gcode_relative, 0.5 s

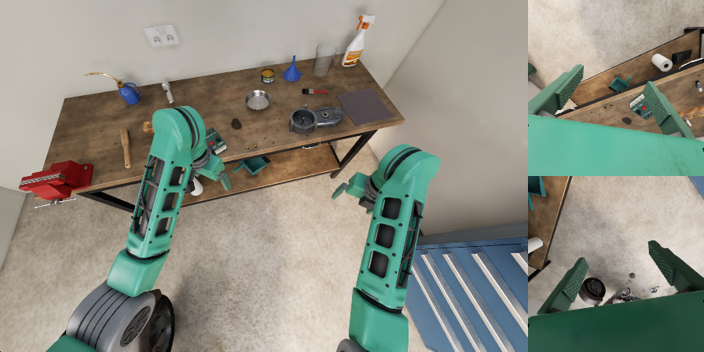R 525 -161 1109, 0 0 -100, 0 -100 0, 104. L 388 276 1145, 0 0 -100, 0 100 0, 104. Camera 254 26 1665, 38 18 -91, 44 -90 0

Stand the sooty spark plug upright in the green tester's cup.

T1 G91 G1 X0.0 Y0.0 Z-47.1
T2 G91 G1 X-0.2 Y-0.1 Z-47.5
